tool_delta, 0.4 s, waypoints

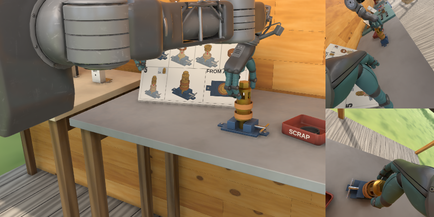R 233 350 1096, 21 96 16, -80 26 -54, 52, tips 15 13 125, 24 80 125, 6 80 125, -10 40 66. L -146 314 1306, 1 100 0, -96 1 29, 96, tips 15 12 123, 21 -106 124, 4 -106 125, -13 -107 122. Base. Camera 483, -1 34 94, 100 4 0

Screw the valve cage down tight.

R501499500500492465470t502529493i499484498m500486496r500500497 L500500499500499499500 B499500500
